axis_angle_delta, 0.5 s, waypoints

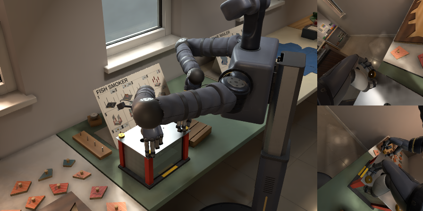R 263 108 183, 0 -1 -100, 21 98 -1, 33, tips 15 23 124, 24 70 125, 7 71 125, -10 40 66, -21 39 60. L 352 310 183, 0 0 -100, 53 -85 0, 33, tips 16 -23 124, 24 -70 126, 6 -71 125, -10 -40 66, -21 -39 60. Base. Camera -74 1307 1062, 30 -79 -53, -94 -35 -1

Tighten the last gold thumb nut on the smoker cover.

right position: 0.1 0.1 0.2; rotation: 0.03 0.01 1.00 28.2; thumb: 0.0 0.0 0.0; index: 0.0 0.0 0.0; middle: 0.0 0.0 0.0; ring: 0.0 0.0 0.0; little: 0.0 0.0 0.0
left position: 0.0 0.1 0.0; gripper: 3.3; thumb: 0.0 0.0 0.1; index: 0.0 0.0 0.0; middle: 0.0 0.0 0.0; ring: 0.0 0.0 0.0; little: 0.0 0.0 0.0
base: 0.0 0.0 0.0
